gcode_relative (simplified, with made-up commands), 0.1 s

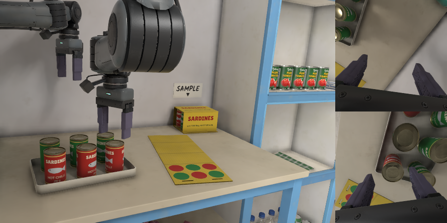R 199 19 129, 0 -1 -100, -20 98 -1, 72. L 228 319 251, 0 0 -100, 0 100 0, 94. Base. Camera -255 -583 361, 73 65 -22, 68 -73 6

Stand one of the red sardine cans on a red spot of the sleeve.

T1 G91 G1 X-0.7 Y0.2 Z0.1
